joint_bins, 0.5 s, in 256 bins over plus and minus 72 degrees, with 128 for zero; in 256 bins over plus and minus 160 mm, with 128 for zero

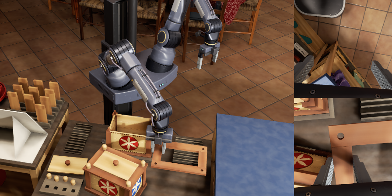R joints 8 47 -3 65 -19 65 45, 592 -328 180, 1 0 -100, 75 67 1, 35. L joints -6 0 -1 120 -22 63 16, 332 240 282, 0 0 -100, 0 100 0, 110. Torso joints 477. Base. Camera 1396 -1118 1350, -59 52 -62, 63 77 4

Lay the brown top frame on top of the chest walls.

128 89 124 180 125 115 128 0 128 128 128 128 128 128 128 255 128 128 128 128
